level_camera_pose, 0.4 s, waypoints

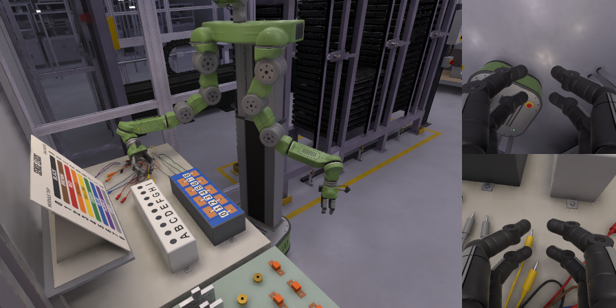R -451 698 1119, 47 64 -61, -76 -6 -65, 18, tips 18 -16 147, 18 17 147, -18 16 146, -18 -17 147. L 420 919 1043, 0 100 0, -22 0 -98, 26, tips 18 21 147, 18 -21 147, -18 -21 147, -18 21 147. Base. Camera 1586, -3 49 87, 100 6 0
R387675530547564439424494435018t500500500i500500500m500500500r500500500 L605730511500600500478500402026t500500500i500500500m500500500r500500500 B500500500

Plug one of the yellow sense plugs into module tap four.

R390677533559542432425500434018 Lr500499500
